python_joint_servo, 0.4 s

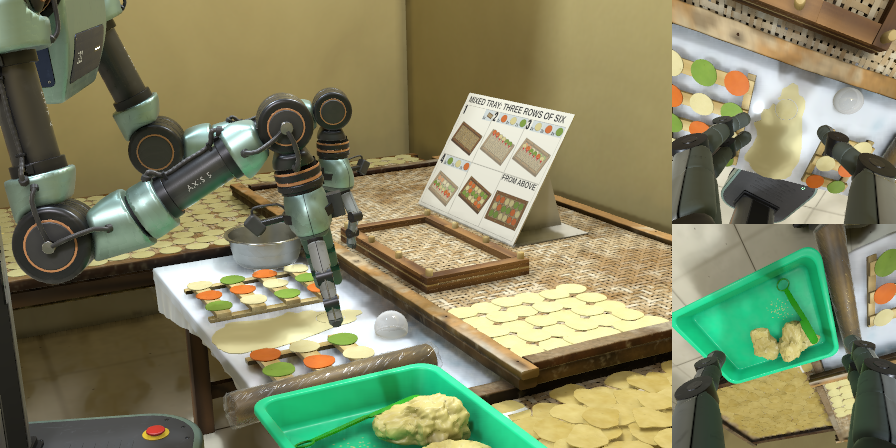R joints 3 6 117 7 -108 -87, 453 -259 228, 20 0 -98, 0 100 0, 126, tips 0 -75 146, 12 74 147, -12 74 147. L joints 14 3 90 2 -105 124, 491 259 159, -1 1 -100, 56 -83 -2, 74, tips 0 46 146, 12 -45 147, -12 -45 147. Torso joints 497. Base. Camera 400 -1436 653, 5 96 -27, 100 -7 -5
right.servo_j([0.045, 0.110, 2.045, 0.116, -1.881, -1.519])
right.gripper.move(0.126)
right.move_thumb(0.000, -0.075, 0.146)
right.move_index(0.012, 0.074, 0.147)
right.move_middle(-0.012, 0.074, 0.147)
left.servo_j([0.252, 0.052, 1.574, 0.041, -1.836, 2.163])
left.gripper.move(0.074)
left.move_thumb(0.000, 0.046, 0.146)
left.move_index(0.012, -0.045, 0.147)
left.move_middle(-0.012, -0.045, 0.147)
torso.move(0.497)
base.move(0.000, 0.000, 0.000)

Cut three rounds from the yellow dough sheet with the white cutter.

right.servo_j([0.042, 0.109, 2.051, 0.113, -1.882, -1.519])
left.servo_j([0.248, 0.054, 1.582, 0.044, -1.837, 2.164])
base.move(0.044, -0.020, -0.158)
